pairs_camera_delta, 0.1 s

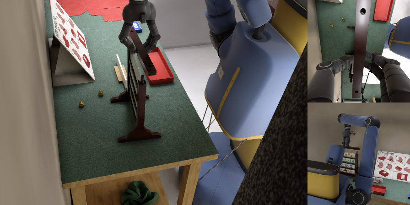R -50 -195 1193, -2 74 67, 95 -20 24, 24, tips 0 -23 176, 15 23 178, -15 23 178. Base. Camera 1010, 6 -74 -67

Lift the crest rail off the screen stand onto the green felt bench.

position x=+11 y=-2 z=-19 rotation rx=-0.2 ry=+2.3 rz=+1.9 grip=-15 thumb thumb_x=+0 thumb_y=+25 thumb_z=-11 index index_x=+0 index_y=-20 index_z=-8 middle middle_x=+0 middle_y=-21 middle_z=-8 | base forward=+0 left=+0 turn_left=+0.0
